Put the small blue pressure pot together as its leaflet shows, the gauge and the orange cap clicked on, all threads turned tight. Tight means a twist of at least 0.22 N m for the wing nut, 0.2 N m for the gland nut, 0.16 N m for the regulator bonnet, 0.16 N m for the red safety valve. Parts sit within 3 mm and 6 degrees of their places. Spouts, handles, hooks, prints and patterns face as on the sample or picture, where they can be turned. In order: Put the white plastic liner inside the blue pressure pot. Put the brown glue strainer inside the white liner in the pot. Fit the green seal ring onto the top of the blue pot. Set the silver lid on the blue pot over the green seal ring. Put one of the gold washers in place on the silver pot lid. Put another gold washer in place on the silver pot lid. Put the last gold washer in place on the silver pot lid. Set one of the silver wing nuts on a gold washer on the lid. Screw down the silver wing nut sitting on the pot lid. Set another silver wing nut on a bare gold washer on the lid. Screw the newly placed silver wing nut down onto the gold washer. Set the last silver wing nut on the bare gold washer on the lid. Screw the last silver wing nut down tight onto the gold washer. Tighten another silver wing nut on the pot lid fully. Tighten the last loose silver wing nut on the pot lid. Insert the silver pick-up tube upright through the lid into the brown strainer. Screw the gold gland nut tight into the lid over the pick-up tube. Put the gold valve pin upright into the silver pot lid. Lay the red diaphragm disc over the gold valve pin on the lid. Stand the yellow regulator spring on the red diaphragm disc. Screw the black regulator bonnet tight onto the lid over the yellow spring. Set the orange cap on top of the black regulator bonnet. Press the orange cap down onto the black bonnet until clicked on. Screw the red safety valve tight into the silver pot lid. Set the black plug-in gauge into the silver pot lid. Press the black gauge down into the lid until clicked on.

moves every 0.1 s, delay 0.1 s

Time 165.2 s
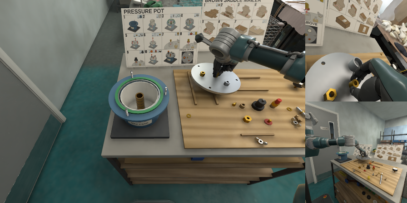C552 R572603377501600500571499570010t514536623i524561626m506561626r490540559l480538554e603545290 E500552

R485465492501490500500e504489494
R480467490501487500500e504490494
R476472488501484500500e504492494
R474476488501483500500e505493493
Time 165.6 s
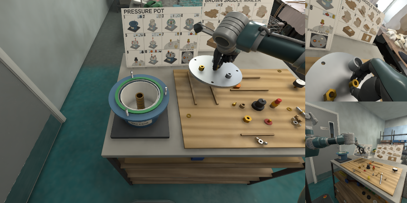C552 R565592374500600501560499580010t514536623i524561626m506561626r490540559l480538554e605542288 E500552

R473481487501482500500e505495493
R473484487501481500500e505496493
R473486487502481501500e504497494
R473486487502482501500e504499495
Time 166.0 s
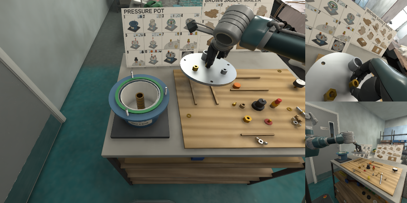C552 R553585368499600503532498595010t514536623i524561626m506561626r490540559l480538554e607539285 E500552

R473486487501482500500e503498496
R473487487501482500500e502498497
R473487486501481500500e502498497
R474486487502482500500e501497498
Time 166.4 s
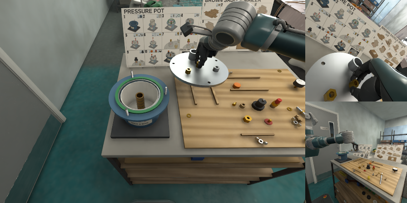C552 R542581363499600504505497600010t514536623i524561626m506561626r490540559l480538554e608538284 E500552

R473486487502482500500e500499500
R473486487501481501500e500499500
R473486487501481501500e499498501
R473486487501482500500e498496502
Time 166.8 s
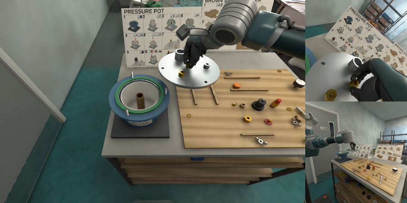C552 R532578358497600505480495598010t514536623i524561626m506561626r490540559l480538554e608538284 E500552

R473486486501482500500e497496503
R473486486502482500500e498499503
R473486487502482501500e496500505
R473487487501481501500e495499506
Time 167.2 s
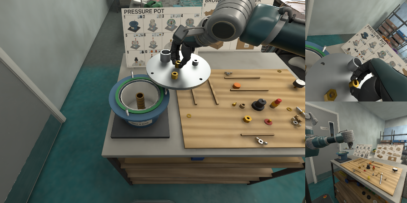C552 R519573352496600506451493587010t514536623i524561626m506561626r490540559l480538554e606536287 E500552

R473487487501481500500e494497507
R473486487501482500500e493497508
R473486487501482501500e491498509
R474486487501482501500e491498509
